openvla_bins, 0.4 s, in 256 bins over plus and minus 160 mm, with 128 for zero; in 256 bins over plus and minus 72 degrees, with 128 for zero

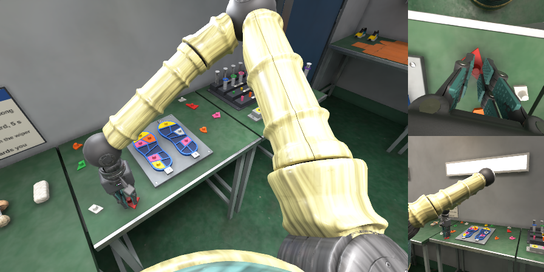R -250 203 653, 1 73 68, -88 34 -35, 17. Base. Camera 1481, 0 -73 -69

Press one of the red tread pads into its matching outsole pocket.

128 129 129 128 128 128 0 128 128 128
